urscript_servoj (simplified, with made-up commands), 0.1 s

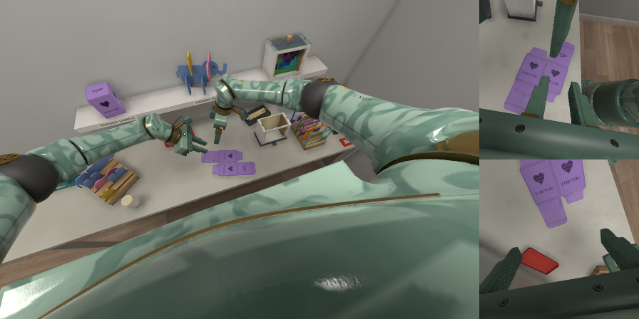R joints 61 19 -84 62 -123 75 135, 507 -86 255, 2 25 -97, -91 41 9, 110. L joints 65 18 -102 64 -72 50 -90, 448 -4 255, -12 -64 -76, -98 18 0, 28. Torso joints 647. Camera 71 -22 823, 42 -16 -89, -35 -94 0
right: servoj([1.0710, 0.3273, -1.4607, 1.0860, -2.1534, 1.3104, 2.3538])
right: rq_move(0)
left: servoj([1.1413, 0.3095, -1.7867, 1.1131, -1.2515, 0.8726, -1.5784])
left: rq_move(190)
set_torso([0.647])

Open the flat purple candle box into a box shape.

right: servoj([1.0717, 0.3319, -1.4506, 1.0971, -2.1648, 1.3224, 2.3544])
left: servoj([1.1336, 0.3192, -1.7579, 1.1265, -1.2908, 0.8894, -1.5624])
set_torso([0.626])
